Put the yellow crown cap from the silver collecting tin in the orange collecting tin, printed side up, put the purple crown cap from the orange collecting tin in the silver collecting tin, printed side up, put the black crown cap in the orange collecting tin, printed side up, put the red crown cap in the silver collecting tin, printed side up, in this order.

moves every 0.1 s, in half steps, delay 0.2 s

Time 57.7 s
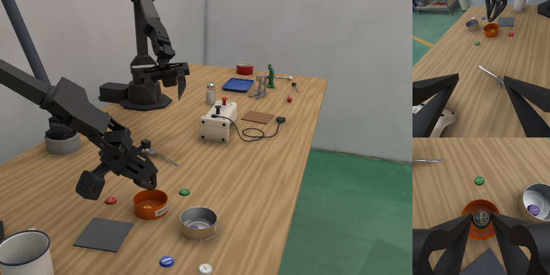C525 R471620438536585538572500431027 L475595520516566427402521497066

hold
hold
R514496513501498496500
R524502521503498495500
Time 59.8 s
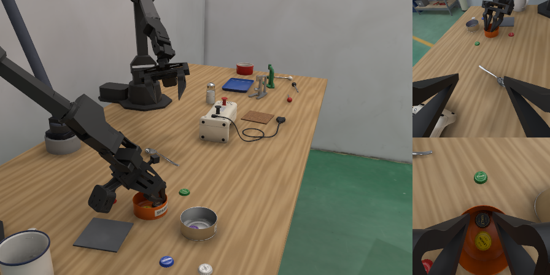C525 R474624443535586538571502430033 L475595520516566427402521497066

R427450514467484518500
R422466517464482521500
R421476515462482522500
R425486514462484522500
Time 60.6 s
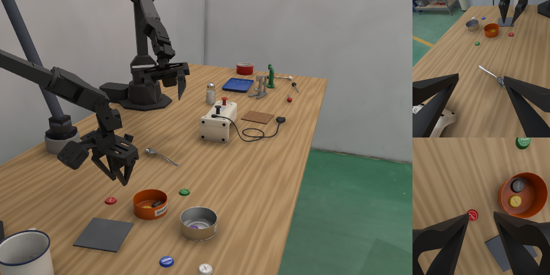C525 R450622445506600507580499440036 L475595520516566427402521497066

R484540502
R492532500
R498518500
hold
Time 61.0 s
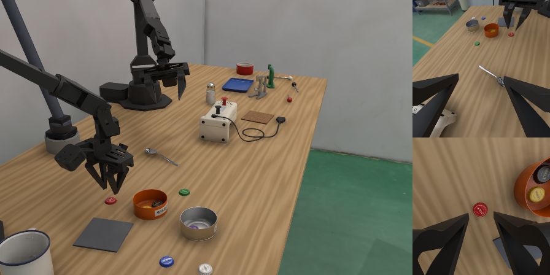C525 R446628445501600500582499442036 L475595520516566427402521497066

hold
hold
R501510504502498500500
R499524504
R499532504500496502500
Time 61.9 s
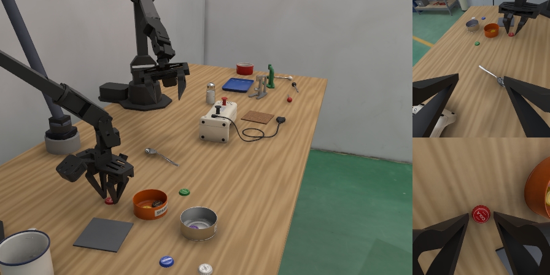C525 R446634445500600500582499443036 L475595520516566427402521497066

hold
hold
hold
hold
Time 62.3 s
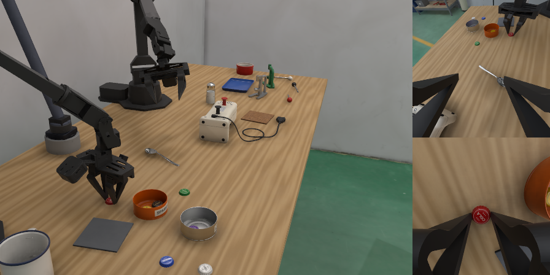C525 R446634445501600500583499444028 L475595520516566427402521497066

R497510503500500500495
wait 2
R506486499505500495500
R516460496512502489500
R530438488520506483500
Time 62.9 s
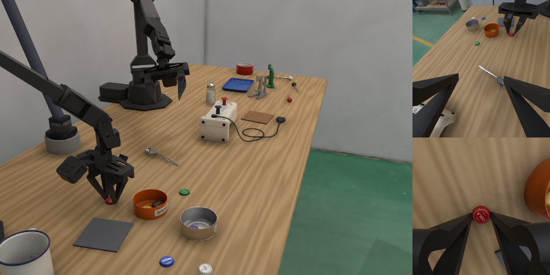C525 R446634445501600500583499444028 L475595520516566427402521497066

R545420481529510474500
R560420469532514471500
R571426462535518469500
R580434458537520468500
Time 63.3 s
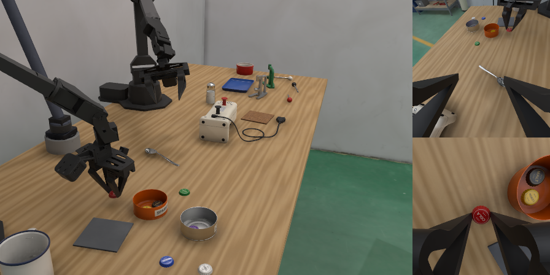C525 R451626443510599512581499441028 L475595520516566427402521497066

R587440454537522466500
R597450451535522467500
R607456449533522467500
R616462445526526473500
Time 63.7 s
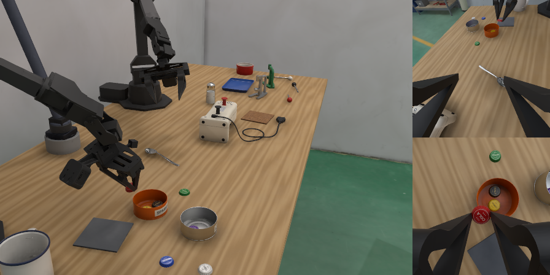C525 R464619436527592529575499434028 L475595520516566427402521497066

R623468441517528484500
R623474441502528500500
R618480444487524514500
R603490452480520519500
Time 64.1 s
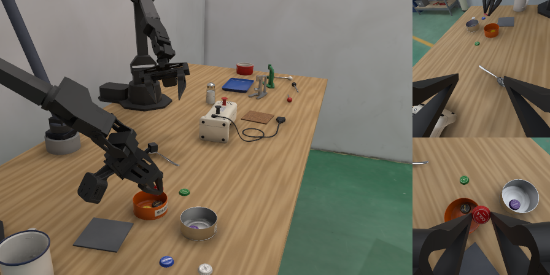C525 R481616427538586533565501424028 L475595520516566427402521497066

R588500458476514520500
R568508469480510517500
R553514481483508515500
R537510491488504509500
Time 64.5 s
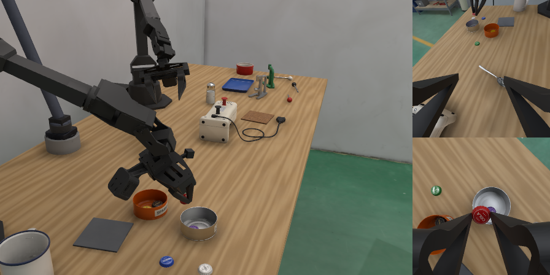C525 R494617421529594520556500417028 L475595520516566427402521497066

R525504500493502506500
R516496504
hold
hold
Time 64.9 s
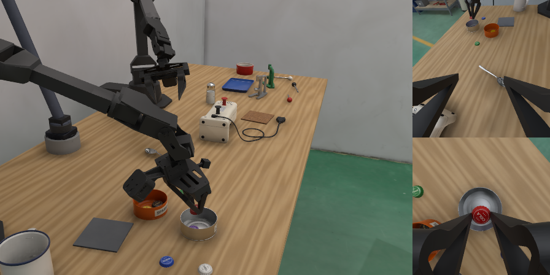C525 R498621419523596514555500416028 L475595520516566427402521497066

hold
R519488510
R526498514501500494500
R534516522
R540530527500498492500
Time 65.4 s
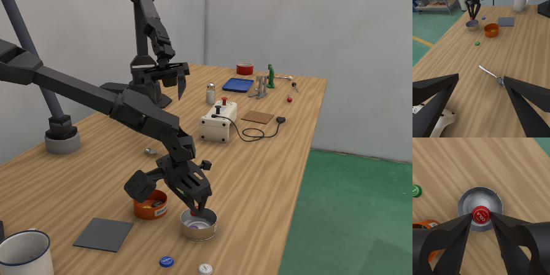C525 R498622419522597514554500416028 L475595520516566427402521497066

R538536528
R531534523501496494500
R518526516
R509516510501498498510
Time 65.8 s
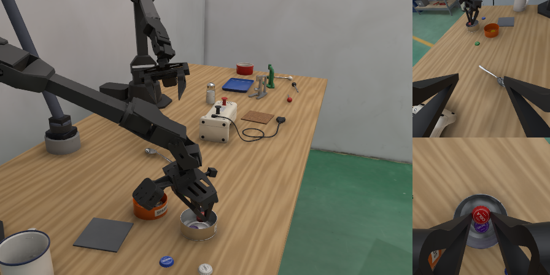C525 R502630422523596514555499417028 L475595520516566427402521497066

R504504507501498498506
hold
hold
R501494506
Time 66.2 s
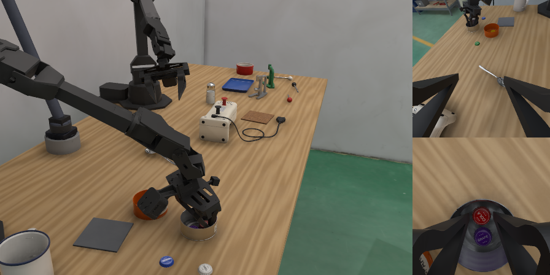C525 R503634423523596514555499417034 L475595520516566427402521497066

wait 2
R510462506501500494500
R514430505501500489500
R506402499
R498380492506500484500
R493378489512500472500
R489392488519502462512
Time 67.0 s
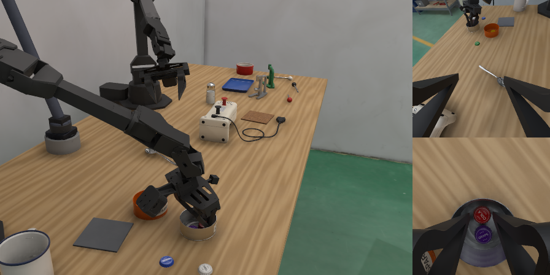C525 R502627423523596515556500417034 L475595520516566427402521497066

R487404491524502457500
R486406495528502454500
R485406499529502452500
R484404500529502452500
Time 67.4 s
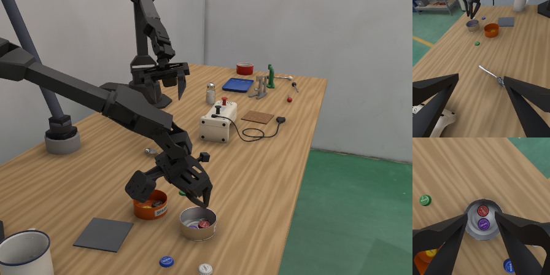C525 R499616422537590524557499418046 L475595520516566427402521497066

R485406498529504452500
R486408495530504454500
R488416495529506460500
R488426495526506465500
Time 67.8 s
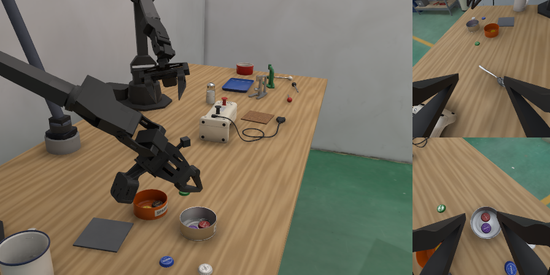C525 R496606423555574538558498419046 L475595520516566427402521497066

R493436496520506474500
R495446497514504480500
hold
R500466498
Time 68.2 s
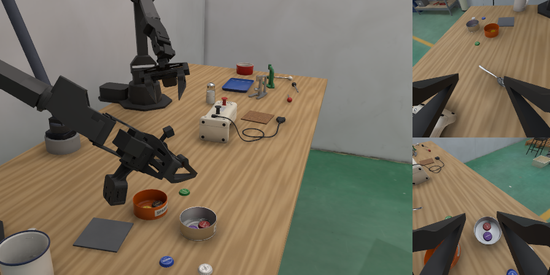C525 R494597423567559546557500418046 L475595520516566427402521497066

hold
hold
hold
hold
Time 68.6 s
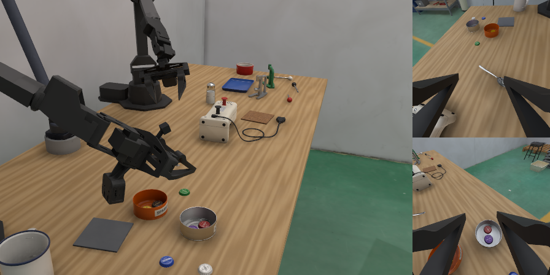C525 R494596423568557546557500418046 L475595520516566427402521497066

hold
hold
hold
hold
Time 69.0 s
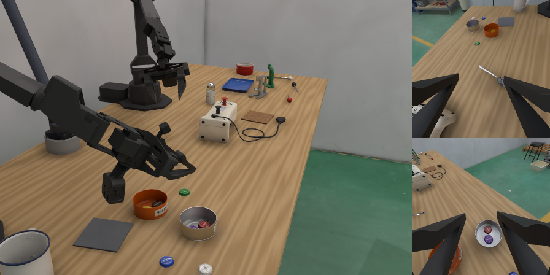C525 R494596423568557546557500418046 L475595520516566427402521497066

hold
hold
hold
hold
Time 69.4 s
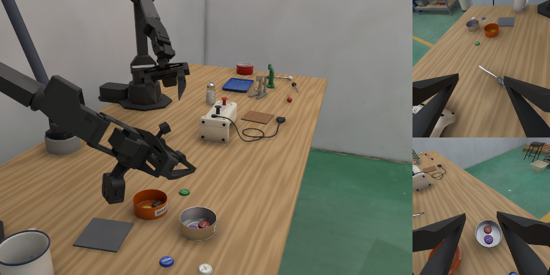C525 R494596423568557546557500418046 L475595520516566427402521497066

done
